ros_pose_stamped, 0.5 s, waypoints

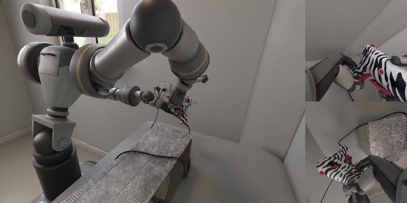R 403 -395 253, 70 56 -44, -51 -3 -86, 33, tips 13 15 104, 17 61 105, 3 61 105, -10 54 101, -23 59 92. L 427 -423 177, -53 -83 -18, -84 47 28, 40, tips 11 -15 105, 18 -67 105, 3 -68 105, -10 -59 102, -23 -61 92. Camera -242 -615 516, 82 43 -38, 47 -88 1
right_pose: {position: {x: 0.4035, y: -0.3952, z: 0.2526}, orientation: {x: -0.700, y: 0.480, z: -0.156, w: 0.506}}
right_gripper: {position: 0.0335}
right_thumb: {thumb_x: 0.0130, thumb_y: 0.0150, thumb_z: 0.1041}
right_index: {index_x: 0.0172, index_y: 0.0614, index_z: 0.1050}
right_middle: {middle_x: 0.0031, middle_y: 0.0608, middle_z: 0.1053}
right_ring: {ring_x: -0.0096, ring_y: 0.0542, ring_z: 0.1011}
right_little: {little_x: -0.0231, little_y: 0.0590, little_z: 0.0916}
left_pose: {position: {x: 0.4273, y: -0.4233, z: 0.1765}, orientation: {x: 0.461, y: -0.613, z: 0.226, w: 0.601}}
left_gripper: {position: 0.0400}
left_thumb: {thumb_x: 0.0105, thumb_y: -0.0147, thumb_z: 0.1046}
left_index: {index_x: 0.0179, index_y: -0.0670, index_z: 0.1054}
left_middle: {middle_x: 0.0031, middle_y: -0.0676, middle_z: 0.1054}
left_ring: {ring_x: -0.0103, ring_y: -0.0590, ring_z: 0.1022}
left_little: {little_x: -0.0227, little_y: -0.0607, little_z: 0.0919}

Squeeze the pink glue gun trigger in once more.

right_pose: {position: {x: 0.4034, y: -0.3960, z: 0.2523}, orientation: {x: -0.701, y: 0.480, z: -0.156, w: 0.505}}
right_gripper: {position: 0.0185}
right_thumb: {thumb_x: 0.0149, thumb_y: 0.0454, thumb_z: 0.0940}
right_index: {index_x: 0.0174, index_y: 0.0483, index_z: 0.1025}
right_middle: {middle_x: 0.0036, middle_y: 0.0471, middle_z: 0.1006}
right_ring: {ring_x: -0.0094, ring_y: 0.0523, ring_z: 0.1001}
right_little: {little_x: -0.0230, little_y: 0.0597, little_z: 0.0915}
left_pose: {position: {x: 0.4273, y: -0.4226, z: 0.1778}, orientation: {x: 0.459, y: -0.613, z: 0.225, w: 0.602}}
left_gripper: {position: 0.0387}
left_thumb: {thumb_x: 0.0101, thumb_y: -0.0126, thumb_z: 0.1047}
left_index: {index_x: 0.0180, index_y: -0.0693, index_z: 0.1054}
left_middle: {middle_x: 0.0028, middle_y: -0.0701, middle_z: 0.1054}
left_ring: {ring_x: -0.0103, ring_y: -0.0640, ring_z: 0.1023}
left_little: {little_x: -0.0227, little_y: -0.0657, little_z: 0.0920}
